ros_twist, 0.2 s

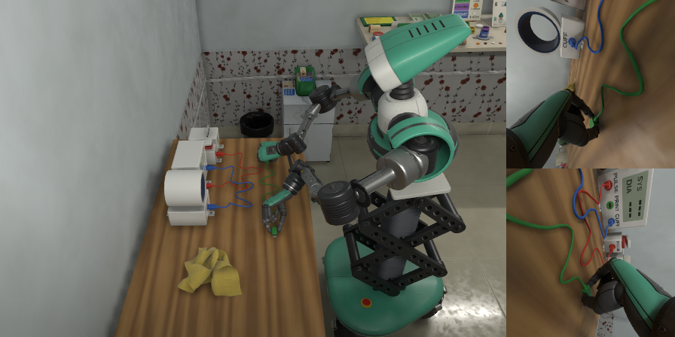R 496 -185 14, 4 -64 -77, 100 6 0, 6, tips 15 32 125, 15 62 126, 7 44 74, -10 41 66, -22 39 60. L 473 196 14, -2 64 -76, -100 -4 -1, 7, tips 15 -32 124, 15 -64 127, 7 -44 74, -10 -40 66, -22 -39 60. Base. Camera 491 1190 1074, 4 -78 -62, -100 -2 -4

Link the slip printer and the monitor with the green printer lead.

right_twist: {linear: {x: 0.000, y: 0.000, z: 0.000}, angular: {x: 0.00, y: 0.00, z: 0.00}}
right_gripper: {position: 0.000}
right_thumb: {thumb_x: 0.007, thumb_y: 0.033, thumb_z: -0.017}
right_index: {index_x: 0.010, index_y: -0.041, index_z: -0.019}
right_middle: {middle_x: 0.001, middle_y: 0.002, middle_z: -0.006}
right_ring: {ring_x: 0.000, ring_y: 0.001, ring_z: -0.006}
right_little: {little_x: 0.004, little_y: 0.001, little_z: -0.008}
left_twist: {linear: {x: 0.000, y: 0.000, z: 0.000}, angular: {x: 0.00, y: 0.00, z: 0.00}}
left_gripper: {position: 0.000}
left_thumb: {thumb_x: 0.001, thumb_y: -0.023, thumb_z: -0.007}
left_index: {index_x: 0.004, index_y: 0.032, index_z: -0.012}
left_middle: {middle_x: 0.000, middle_y: 0.000, middle_z: 0.000}
left_ring: {ring_x: 0.000, ring_y: 0.000, ring_z: -0.005}
left_little: {little_x: 0.001, little_y: -0.001, little_z: -0.005}
cmd_vel: {linear: {x: 0.000, y: 0.000}, angular: {z: 0.00}}
